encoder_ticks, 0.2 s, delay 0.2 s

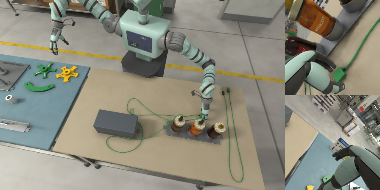R joints 23 126 -1 116 128 -67 52, 419 -359 317, 0 0 -100, 100 0 0, 81, tips 13 -10 103, 18 89 104, 3 90 105. L joints -19 54 32 117 74 -101 50, 301 566 29, -21 13 -97, -90 -41 14, 37, tips 13 -14 104, 18 -64 106, 3 -64 105. Torso joints 262. Base. Camera 866 378 916, -50 -22 -84, -43 90 1
2312,3479,2039,3370,3505,1286,2635,81,13,-10,103,18,89,104,3,90,105,1837,2662,2416,3380,2886,894,2612,37,13,-14,104,18,-64,106,3,-64,105,262,0,0,2048

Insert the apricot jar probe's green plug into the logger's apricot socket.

2312,3479,2040,3369,3505,1287,2635,81,13,-10,103,18,89,104,3,90,105,1843,2659,2406,3375,2879,901,2605,38,13,-15,104,18,-64,106,3,-64,105,262,0,0,2048
